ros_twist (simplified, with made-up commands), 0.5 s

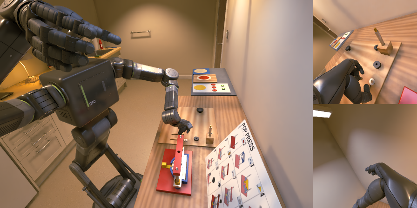R 492 -272 685, 85 35 -39, 45 -88 18, 96, tips 15 -12 123, 21 106 124, 4 106 125, -13 107 122, -28 104 102. L 418 246 45, 0 1 -100, -22 -98 -1, 19, tips 17 -23 107, 17 -71 108, 6 -44 74, -10 -40 66, -21 -39 60. Base. Camera 693 -460 716, -47 73 -50, 87 49 -10

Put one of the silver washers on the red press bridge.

right_twist: {linear: {x: -0.001, y: 0.000, z: 0.000}, angular: {x: 0.00, y: 0.00, z: 0.00}}
right_gripper: {position: 0.096}
right_thumb: {thumb_x: 0.000, thumb_y: 0.000, thumb_z: 0.000}
right_index: {index_x: 0.000, index_y: 0.000, index_z: 0.000}
right_middle: {middle_x: 0.000, middle_y: 0.000, middle_z: 0.000}
right_ring: {ring_x: 0.000, ring_y: 0.000, ring_z: 0.000}
right_little: {little_x: 0.000, little_y: 0.000, little_z: 0.000}
left_twist: {linear: {x: 0.002, y: -0.003, z: -0.048}, angular: {x: 0.00, y: 0.00, z: 0.00}}
left_gripper: {position: 0.019}
left_thumb: {thumb_x: 0.000, thumb_y: 0.000, thumb_z: 0.000}
left_index: {index_x: 0.000, index_y: 0.000, index_z: 0.000}
left_middle: {middle_x: 0.000, middle_y: 0.000, middle_z: 0.000}
left_ring: {ring_x: 0.000, ring_y: 0.000, ring_z: 0.000}
left_little: {little_x: 0.000, little_y: 0.000, little_z: 0.000}
cmd_vel: {linear: {x: 0.000, y: 0.000}, angular: {z: 0.000}}
